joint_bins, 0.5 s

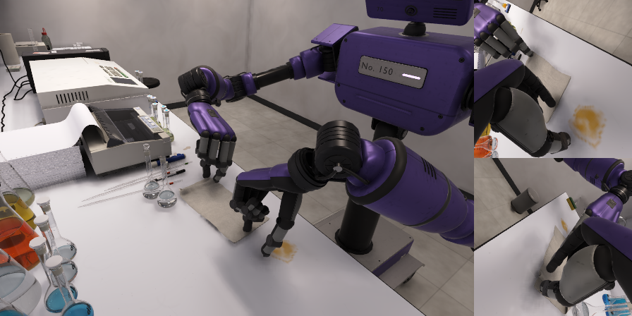R joints 68 34 -51 87 95 -70 -64, 844 -141 36, 31 21 -93, -17 97 16, 8, tips 26 57 217, 30 106 219, 9 76 131, -18 70 116, -37 69 104. L joints 67 25 -42 83 75 -85 -62, 883 172 31, 35 4 -93, 13 99 9, 44, tips 26 -33 218, 26 -131 219, 11 -76 130, -17 -70 115, -37 -68 104. Torso joints 397. Camera 1256 593 583, -50 -71 -50, -83 56 4

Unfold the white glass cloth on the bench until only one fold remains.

129 124 127 129 125 129 132 13 128 128 128 129 128 128 127 128 128 128 128 128 128 128 128 128 128 128 128 128 128 128 67 128 128 128 128 128 128 128 128 128 128 128 128 128 128 128 128
